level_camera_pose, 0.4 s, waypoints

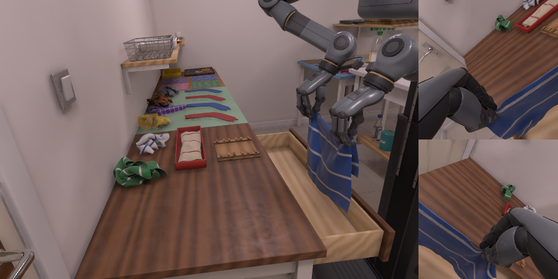R 310 310 842, 7 100 1, -99 7 -8, 0, tips 14 38 124, 24 52 125, 6 53 125, -13 47 121. L 325 307 639, 7 100 1, 99 -7 8, 0, tips 16 -36 123, 24 -49 124, 6 -49 125, -13 -48 121. Base. Camera 1325, -3 41 91, 100 8 0
R578578461507600501401507492000t500500500i500500500m500500500r500500500 L581577410507600501599493508000t500500500i500500500m500500500r500500500 B500500500

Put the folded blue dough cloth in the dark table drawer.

R589596461504600500400504492000t507531486i499482492m500490495r499500500 L592596411504600500600496508000t504472487i499518491m500509495
